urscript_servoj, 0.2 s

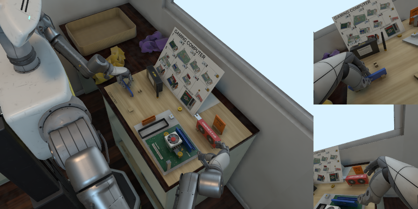R joints -1 66 -34 117 38 -15 79, 529 -304 185, 13 75 -64, 99 -17 0, 69, tips 12 8 134, 26 94 136, 7 94 135, -11 43 71. L joints 15 69 -73 111 -21 -34 111, 454 306 48, 7 -21 -98, -100 0 -7, 2, tips 17 -40 134, 25 -59 135, 8 -58 135, -11 -44 66. Torso joints 886. Base. Camera 81 -602 1133, 33 51 -79, 84 -53 0
servoj([-0.0107, 1.1560, -0.5970, 2.0372, 0.6562, -0.2587, 1.3755]) # right
rq_move(84) # right
set_thumb([0.012, 0.008, 0.134]) # right
set_index([0.026, 0.094, 0.136]) # right
set_middle([0.007, 0.094, 0.135]) # right
set_ring([-0.011, 0.043, 0.071]) # right
servoj([0.2559, 1.2005, -1.2828, 1.9341, -0.3718, -0.5993, 1.9378]) # left
rq_move(250) # left
set_thumb([0.017, -0.040, 0.134]) # left
set_index([0.025, -0.059, 0.135]) # left
set_middle([0.008, -0.058, 0.135]) # left
set_ring([-0.011, -0.044, 0.066]) # left
set_torso([0.886])
set_base([0.000, 0.000, 0.0000])

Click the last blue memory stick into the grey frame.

set_thumb([0.011, 0.008, 0.134]) # right
set_index([0.025, 0.094, 0.136]) # right
set_middle([0.007, 0.095, 0.135]) # right
servoj([0.2562, 1.2017, -1.2832, 1.9370, -0.3707, -0.6010, 1.9376]) # left
rq_move(255) # left
set_thumb([0.018, -0.057, 0.128]) # left
set_index([0.023, -0.050, 0.132]) # left
set_middle([0.007, -0.050, 0.131]) # left
set_ring([-0.011, -0.044, 0.063]) # left
set_base([0.000, 0.000, 0.0001])
